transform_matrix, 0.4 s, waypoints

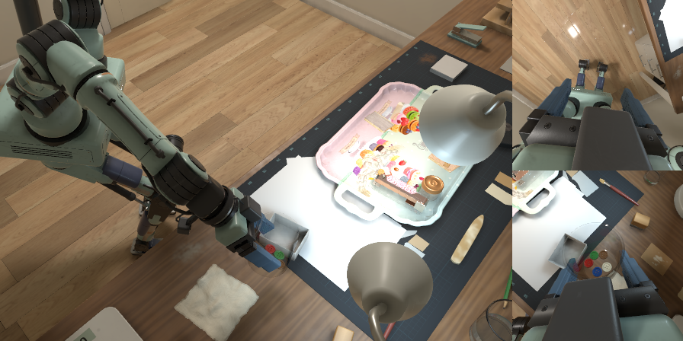R 437 -558 110, 61 -9 -79, 8 -98 18, 78. L 297 -18 366, 0 0 -100, 0 -100 0, 94. Camera 411 -936 798, 1 63 -78, 100 -2 0
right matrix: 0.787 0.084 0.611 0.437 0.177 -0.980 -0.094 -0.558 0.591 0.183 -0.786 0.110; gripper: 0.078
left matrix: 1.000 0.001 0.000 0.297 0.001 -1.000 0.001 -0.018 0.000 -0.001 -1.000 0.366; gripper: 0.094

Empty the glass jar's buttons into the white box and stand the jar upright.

right matrix: 0.903 0.155 0.402 0.432 0.286 -0.913 -0.290 -0.551 0.322 0.377 -0.869 0.114; gripper: 0.068
left matrix: 1.000 0.000 0.000 0.297 0.000 -1.000 0.000 -0.017 0.000 0.000 -1.000 0.366
